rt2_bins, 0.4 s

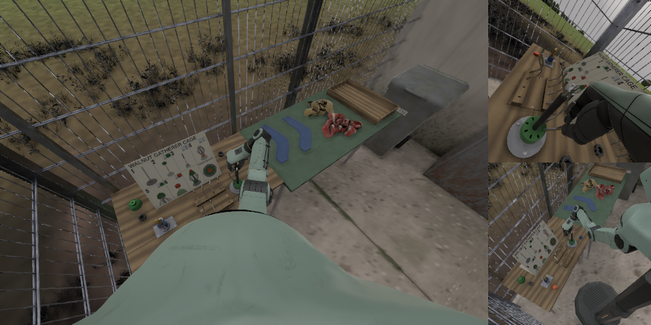R 631 -8 126, -1 11 -99, -6 99 11, 0, tips 19 45 148, 22 66 150, 8 54 76, -14 51 67. Base. Camera 101 -8 979, 55 -6 -83, -10 -99 0

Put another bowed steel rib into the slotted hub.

0 131 128 130 128 128 128 249 128 124 128 127 133 129 128 128 128 128 128 128 128 128 128
